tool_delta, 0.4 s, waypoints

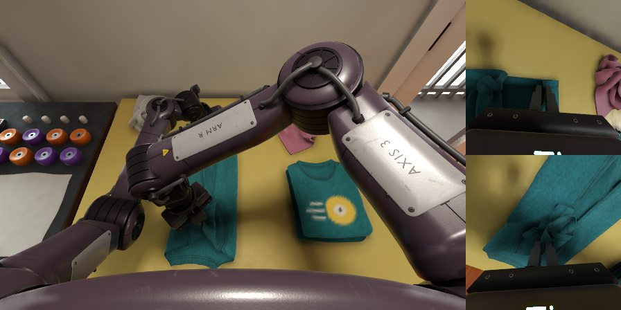R -90 603 192, 18 98 0, 69 -13 71, 9. L -41 612 529, 39 84 37, 91 -42 0, 7. Base. Head 0 56. Camera 1417, 0 83 55, 100 0 0

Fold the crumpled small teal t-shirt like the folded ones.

R501500495500500500510 L502496495500500500514 B500500500
